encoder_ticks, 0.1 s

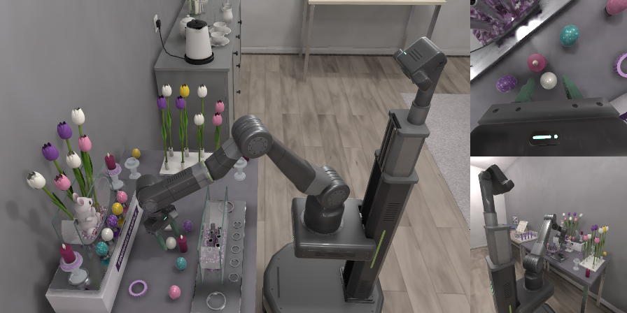R joints -22 51 57 12 82 -130, 616 206 44, -22 13 -97, 51 86 0, 57. Torso joints 301. Base. Camera 329 1035 1123, 5 -77 -64, -100 -6 -1
1797,2627,2693,2185,2979,565,57,301,0,0,2048

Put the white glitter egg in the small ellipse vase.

1798,2637,2702,2186,2959,563,48,301,0,0,2048
